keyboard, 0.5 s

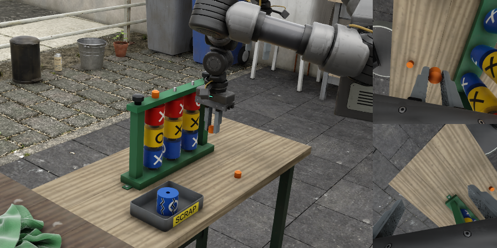R 274 457 1790, 0 100 0, 39 0 -92, 110. L 117 617 1466, 0 100 0, -79 0 62, 21. Base. Camera 783, 2 38 92, 100 -6 0

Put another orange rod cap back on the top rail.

L> a66 r97 w28 x12
